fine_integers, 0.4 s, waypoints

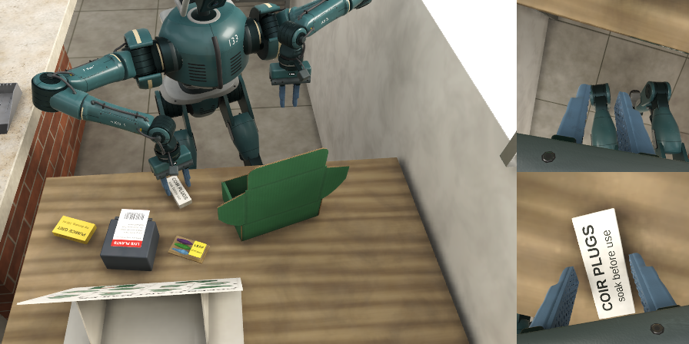R 421 -231 29, 17 3 -99, 16 -99 0, 53. L 360 145 186, 16 -4 -99, -26 -97 0, 26. Base. Camera 1232 -334 1061, -58 26 -77, 38 92 2
42079,-23065,2940,-31037,-2464,-2656,5304,36016,14483,18631,30843,-4049,2552,2627,0,0,0

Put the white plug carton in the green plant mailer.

42076,-23067,1839,-31029,-2474,-2689,5304,36036,14468,18611,30841,-4048,2550,2627,21,-11,1
